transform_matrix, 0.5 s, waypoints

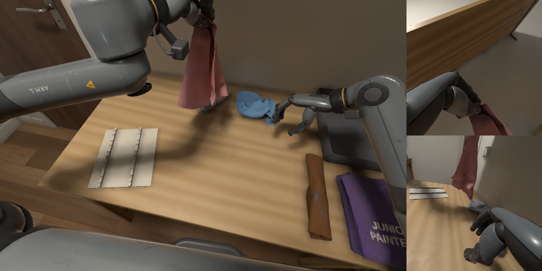R 503 -187 135, -20 30 -93, 69 72 8, 40, tips 17 18 123, 26 75 125, 6 75 125, -15 75 121. L 549 63 403, 64 -31 -70, -64 29 -71, 0, tips 15 -37 125, 24 -51 125, 6 -52 125, -13 -48 121. Base. Head 8 55. Camera 122 10 581, 57 8 -82, 14 -99 0
right matrix: -0.699 0.686 -0.201 0.503 0.624 0.723 0.297 -0.187 0.349 0.082 -0.933 0.135; gripper: 0.040; thumb: 0.017 0.018 0.123; index: 0.026 0.075 0.125; middle: 0.006 0.075 0.125; ring: -0.015 0.075 0.121
left matrix: -0.422 -0.639 0.643 0.549 -0.907 0.289 -0.308 0.063 0.011 -0.713 -0.701 0.403; gripper: 0.000; thumb: 0.015 -0.037 0.125; index: 0.024 -0.051 0.125; middle: 0.006 -0.052 0.125; ring: -0.013 -0.048 0.121
base: 0.000 0.000 0.000
head: 0.139 0.961

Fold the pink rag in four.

right matrix: -0.503 0.847 -0.170 0.502 0.689 0.512 0.513 -0.168 0.522 0.140 -0.842 0.146; ring: -0.016 0.075 0.121
left matrix: -0.421 -0.639 0.643 0.549 -0.907 0.289 -0.307 0.063 0.010 -0.713 -0.702 0.403; thumb: 0.018 -0.056 0.119; index: 0.023 -0.041 0.121; middle: 0.006 -0.046 0.123
